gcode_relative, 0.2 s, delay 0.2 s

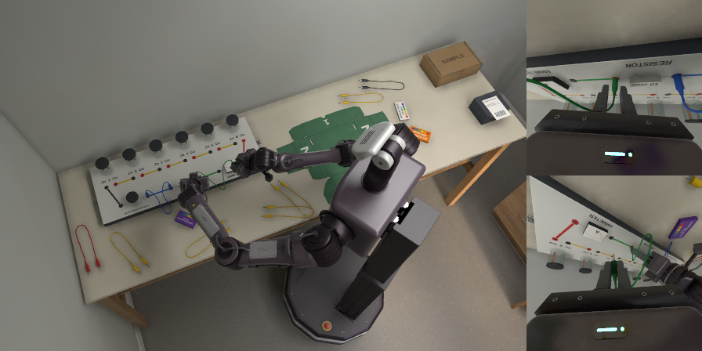R 564 64 1037, 63 10 -77, -17 99 0, 10. L 694 169 929, 46 -45 -76, 71 71 0, 20. Base. Camera -49 660 2612, 28 -36 -89, -79 -62 0

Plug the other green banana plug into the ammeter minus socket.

T1 G91 G1 X29.6 Y3.0 Z-22.8 A-0.2 B-0.1 C-5.9 S0.0
T2 G91 G1 X-9.3 Y34.7 Z22.5
